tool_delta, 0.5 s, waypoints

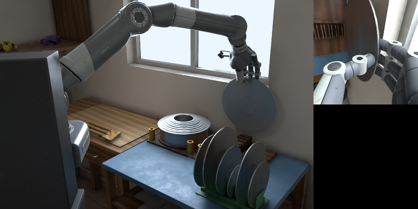R 376 384 1331, 32 88 37, 57 -48 66, 0, tips 0 6 167, 30 27 177, 0 26 177, -30 26 177. Base. Camera 721, -1 34 94, 100 4 0

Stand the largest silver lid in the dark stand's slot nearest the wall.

R500495509500500500500t500503498i500496499m500495499r500496499 B500500500
